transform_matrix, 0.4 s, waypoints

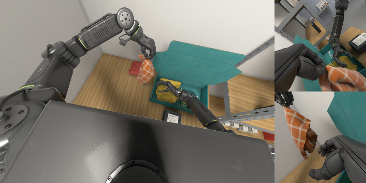R 422 -88 1000, -27 94 -20, 94 30 14, 43, tips 13 12 105, 17 67 105, 3 67 105, -10 68 102, -23 68 92. L 488 17 1196, -2 -14 -99, 9 99 -14, 0, tips 12 -38 102, 17 -47 105, 3 -46 104, -11 -41 102, -23 -43 92. Base. Camera 112 10 1575, 40 7 -91, 18 -98 0
right matrix: -0.192 0.943 -0.274 0.422 0.146 0.303 0.942 -0.088 0.970 0.141 -0.196 1.000; gripper: 0.043; thumb: 0.013 0.012 0.105; index: 0.017 0.067 0.105; middle: 0.003 0.067 0.105; ring: -0.010 0.068 0.102; little: -0.023 0.068 0.092
left matrix: -0.996 0.093 -0.016 0.488 0.094 0.986 -0.138 0.017 0.003 -0.139 -0.990 1.196; gripper: 0.000; thumb: 0.012 -0.038 0.102; index: 0.017 -0.047 0.105; middle: 0.003 -0.046 0.104; ring: -0.011 -0.041 0.102; little: -0.023 -0.043 0.092
base: 0.000 0.000 0.000

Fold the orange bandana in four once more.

right matrix: -0.034 0.979 -0.200 0.438 0.011 0.200 0.980 -0.045 0.999 0.031 -0.018 0.999; thumb: 0.012 0.011 0.105; index: 0.018 0.067 0.105; middle: 0.003 0.068 0.105; little: -0.023 0.069 0.092
left matrix: -0.996 0.093 -0.017 0.488 0.094 0.986 -0.138 0.018 0.004 -0.138 -0.990 1.200; thumb: 0.015 -0.051 0.096; index: 0.017 -0.036 0.101; middle: 0.004 -0.041 0.102
